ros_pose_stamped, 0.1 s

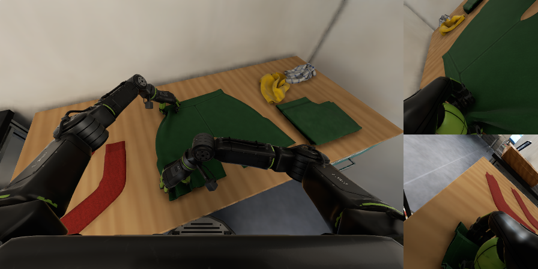R 268 88 816, 0 1 -100, -38 93 1, 39, tips 15 21 124, 21 74 125, 4 75 125, -12 74 122, -28 76 110. L 646 158 816, 5 1 -100, -40 92 -1, 37, tips 15 -21 124, 21 -73 125, 4 -74 125, -12 -74 122, -28 -76 109. Base. Head 0 54. Camera 95 1 1389, 58 0 -81, 0 -100 0
right_pose: {position: {x: 0.2684, y: 0.0883, z: 0.8157}, orientation: {x: -0.193, y: 0.981, z: 0.005, w: 0.003}}
right_gripper: {position: 0.0390}
right_thumb: {thumb_x: 0.0152, thumb_y: 0.0205, thumb_z: 0.1237}
right_index: {index_x: 0.0211, index_y: 0.0742, index_z: 0.1251}
right_middle: {middle_x: 0.0039, middle_y: 0.0749, middle_z: 0.1249}
right_ring: {ring_x: -0.0124, ring_y: 0.0739, ring_z: 0.1220}
right_little: {little_x: -0.0280, little_y: 0.0762, little_z: 0.1095}
left_pose: {position: {x: 0.6463, y: 0.1585, z: 0.8155}, orientation: {x: -0.205, y: 0.978, z: -0.002, w: 0.025}}
left_gripper: {position: 0.0370}
left_thumb: {thumb_x: 0.0154, thumb_y: -0.0213, thumb_z: 0.1239}
left_index: {index_x: 0.0210, index_y: -0.0725, index_z: 0.1249}
left_middle: {middle_x: 0.0039, middle_y: -0.0741, middle_z: 0.1249}
left_ring: {ring_x: -0.0123, ring_y: -0.0736, ring_z: 0.1218}
left_little: {little_x: -0.0277, little_y: -0.0755, little_z: 0.1094}
base: {forward: 0.0000, left: 0.0000, turn_left: 0.000}
head: {pan: -0.001, tilt: 0.948}

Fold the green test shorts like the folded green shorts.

right_pose: {position: {x: 0.2700, y: 0.0851, z: 0.8131}, orientation: {x: -0.193, y: 0.981, z: 0.006, w: 0.002}}
right_gripper: {position: 0.0000}
right_thumb: {thumb_x: 0.0178, thumb_y: 0.0510, thumb_z: 0.1151}
right_index: {index_x: 0.0202, index_y: 0.0600, index_z: 0.1221}
right_middle: {middle_x: 0.0039, middle_y: 0.0673, middle_z: 0.1229}
right_ring: {ring_x: -0.0124, ring_y: 0.0711, ring_z: 0.1220}
right_little: {little_x: -0.0280, little_y: 0.0733, little_z: 0.1095}
left_pose: {position: {x: 0.6477, y: 0.1569, z: 0.8133}, orientation: {x: -0.205, y: 0.978, z: 0.000, w: 0.025}}
left_gripper: {position: 0.0000}
left_thumb: {thumb_x: 0.0180, thumb_y: -0.0501, thumb_z: 0.1152}
left_index: {index_x: 0.0200, index_y: -0.0578, index_z: 0.1218}
left_middle: {middle_x: 0.0039, middle_y: -0.0665, middle_z: 0.1229}
left_ring: {ring_x: -0.0123, ring_y: -0.0687, ring_z: 0.1218}
left_little: {little_x: -0.0276, little_y: -0.0706, little_z: 0.1094}
base: {forward: 0.0001, left: 0.0000, turn_left: 0.000}
